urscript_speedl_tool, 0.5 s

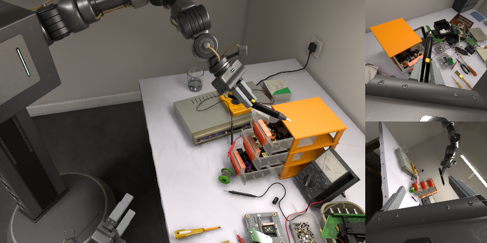R -149 718 410, 48 -11 87, 9 -98 -18, 110. L 196 582 683, 65 63 -42, -55 1 -84, 21. Camera 1649, -1 70 72, 100 1 0

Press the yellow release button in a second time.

speedl(in_tool([0.000, 0.000, 0.000, 0.00, 0.00, 0.00]), a=5) # right
rq_move(0) # right
speedl(in_tool([0.051, -0.179, 0.140, 0.26, 0.11, -0.24]), a=5) # left
rq_move(255) # left
